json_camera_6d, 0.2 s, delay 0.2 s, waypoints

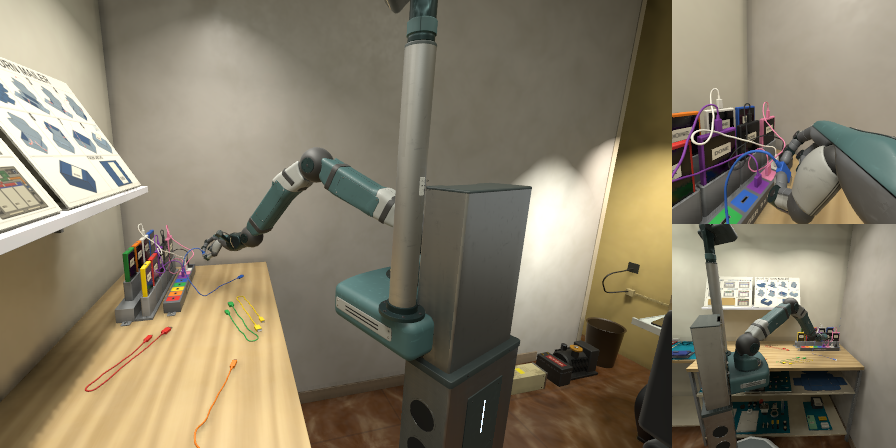R -486 117 1202, -74 67 6, -36 -48 80, 3, tips 18 34 106, 21 60 107, 7 45 63. Base. Camera 501, 3 -98 -20
{"arm": {"position": [-0.486, 0.117, 1.202], "rotation": [-0.564, -0.572, -0.596, -0.362, -0.477, 0.801], "gripper": 0.003, "thumb": [0.018, 0.034, 0.106], "index": [0.021, 0.060, 0.107], "middle": [0.007, 0.045, 0.063]}, "base": [0.000, 0.000, 0.000]}

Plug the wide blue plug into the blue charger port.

{"arm": {"position": [-0.526, 0.151, 1.206], "rotation": [-0.354, -0.849, -0.393, -0.210, -0.338, 0.918], "gripper": 0.000, "thumb": [0.020, 0.047, 0.099], "index": [0.021, 0.047, 0.099], "middle": [0.007, 0.045, 0.063]}, "base": [0.000, 0.000, 0.000]}
